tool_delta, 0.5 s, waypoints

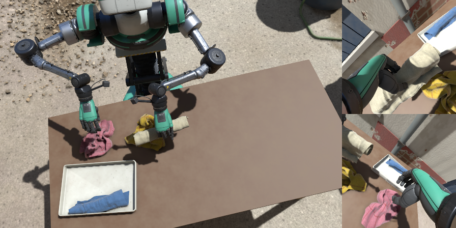R -419 1159 495, 2 99 -14, 15 -14 -98, 40, tips 15 19 124, 21 74 125, 4 74 125, -13 74 122, -28 77 109. L -126 1179 453, 1 100 -6, -14 6 99, 26, tips 19 -15 125, 20 -58 126, 3 -54 127, -12 -52 122, -28 -88 109. Base. Camera 2154, -6 91 42, 100 7 0

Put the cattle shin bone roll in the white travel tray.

R500500500500500500499t500500500i500500500m500500500r500500500l500500500 L500500499500500500485t498472494i500514495m501510495r500503500l500499499 B501482496
